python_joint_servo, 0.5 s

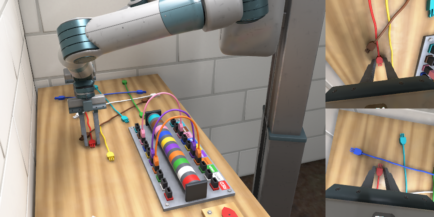R joints 70 16 -100 62 62 -76 -61, 729 -183 17, 14 -28 -95, -90 -44 0, 32. L joints 79 19 -119 86 83 -72 8, 565 153 16, -11 24 -97, -90 -44 0, 32. Torso joints 893. Base. Camera 137 1168 710, 14 -87 -46, -99 -16 -1
right.servo_j([1.222, 0.281, -1.741, 1.083, 1.085, -1.320, -1.065])
right.gripper.move(0.032)
left.servo_j([1.384, 0.326, -2.079, 1.499, 1.442, -1.259, 0.132])
left.gripper.move(0.032)
torso.move(0.893)
base.move(0.000, 0.000, 0.000)

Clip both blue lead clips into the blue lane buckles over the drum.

right.servo_j([1.301, 0.449, -1.720, 1.476, 1.135, -1.501, -0.752])
left.servo_j([1.499, 0.264, -2.112, 1.442, 1.493, -1.408, -0.146])
